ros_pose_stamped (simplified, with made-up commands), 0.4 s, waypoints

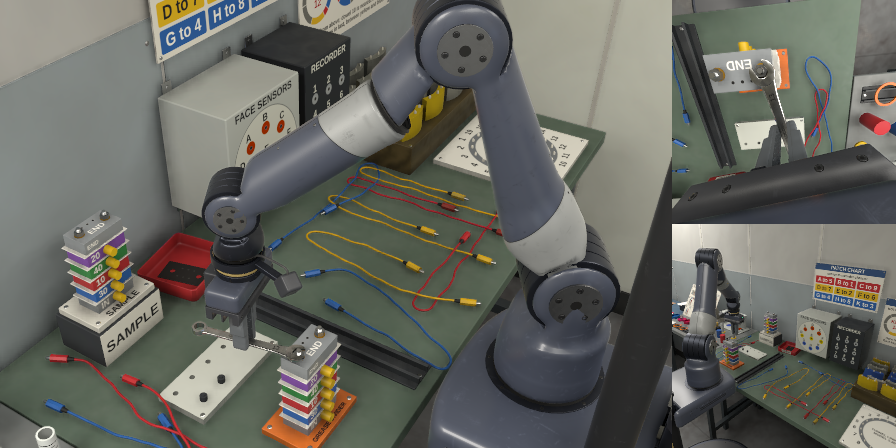R 425 212 167, 0 0 -100, -20 98 0, 12. Base. Camera -93 826 943, 42 -69 -59, -85 -52 1
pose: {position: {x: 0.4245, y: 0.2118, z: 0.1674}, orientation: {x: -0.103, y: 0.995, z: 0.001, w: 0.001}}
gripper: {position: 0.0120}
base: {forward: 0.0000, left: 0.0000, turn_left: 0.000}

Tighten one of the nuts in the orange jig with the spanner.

pose: {position: {x: 0.4261, y: 0.2054, z: 0.1678}, orientation: {x: -0.065, y: 0.998, z: -0.003, w: 0.003}}
gripper: {position: 0.0000}
base: {forward: 0.0000, left: -0.0001, turn_left: 0.000}
